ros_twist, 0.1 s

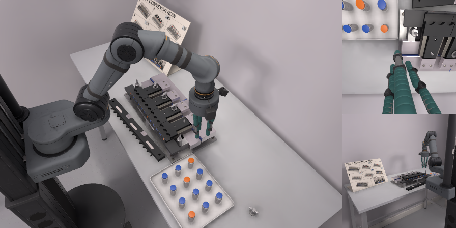R 568 -154 955, 4 -4 -100, -79 61 -6, 34. Base. Camera 209 -660 1746, 27 60 -75, 92 -40 1

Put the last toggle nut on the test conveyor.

twist: {linear: {x: 0.046, y: -0.280, z: -0.039}, angular: {x: -0.14, y: 0.01, z: 1.07}}
gripper: {position: 0.034}
cmd_vel: {linear: {x: 0.000, y: 0.000}, angular: {z: 0.00}}
